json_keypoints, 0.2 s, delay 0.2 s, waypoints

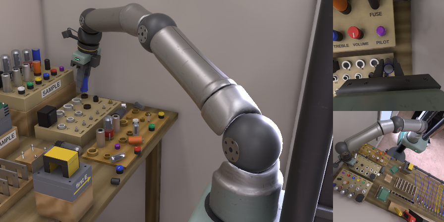R 683 -408 97, 23 -1 -97, 0 -100 1, 25. Camera -54 745 660, 31 -84 -44, -93 -36 3
{"arm": {"points": [655.6, -406.9, 213.9, 682.8, -385.4, 96.9, 682.9, -430.4, 97.3]}}

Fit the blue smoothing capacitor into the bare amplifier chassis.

{"arm": {"points": [656.3, -404.9, 210.7, 681.9, -394.2, 93.5, 681.9, -415.2, 93.5]}}
